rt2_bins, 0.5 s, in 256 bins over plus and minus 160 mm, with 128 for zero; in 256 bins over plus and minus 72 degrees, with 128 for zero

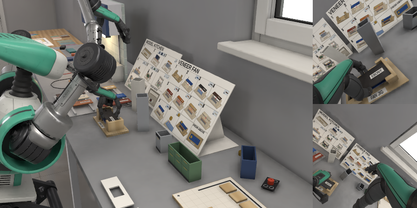R 428 50 405, 0 0 -100, 100 0 0, 96, tips 15 -12 123, 21 106 124, 4 106 125, -13 107 122, -28 104 102. L 450 194 47, -2 -3 -100, -100 3 2, 44, tips 15 -18 124, 24 -77 125, 7 -77 125, -10 -43 56, -22 -42 51. Base. Camera 16 -1181 685, 40 83 -38, 90 -44 -1

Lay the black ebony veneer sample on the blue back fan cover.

0 128 128 128 128 128 128 0 128 128 128 128 128 128 128 128 128 128 128 128 128 128 128 127 128 116 128 128 128 176 128 128 128 128 128 128 128 128 128 128 128 128 128 128 128 128 128 128
